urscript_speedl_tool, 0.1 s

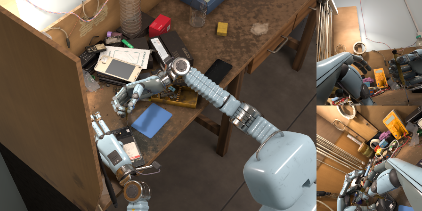R -103 1282 976, -13 0 -99, -96 26 12, 4, tips 17 76 127, 24 94 125, 7 100 128, -11 108 123, -28 111 106. L -161 1323 919, -10 60 80, 60 68 -43, 108, tips 15 -30 126, 25 -155 128, 6 -155 127, -9 -63 72, -21 -61 62. Camera 2145, 0 79 61, 100 0 0

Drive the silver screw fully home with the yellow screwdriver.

speedl(in_tool([-0.010, 0.003, 0.000, 0.00, 0.00, 0.00]), a=5) # right
rq_move(255) # right
set_thumb([0.000, 0.000, 0.000]) # right
set_index([0.000, 0.000, 0.000]) # right
set_middle([0.000, 0.000, 0.000]) # right
set_ring([0.000, 0.000, 0.000]) # right
set_little([0.000, 0.000, 0.000]) # right
speedl(in_tool([0.000, 0.000, 0.000, 0.00, 0.00, 0.00]), a=5) # left
rq_move(0) # left
set_thumb([0.000, 0.000, 0.000]) # left
set_index([0.000, 0.000, 0.000]) # left
set_middle([0.000, 0.000, 0.000]) # left
set_ring([0.000, 0.000, 0.000]) # left
set_little([0.000, 0.000, 0.000]) # left
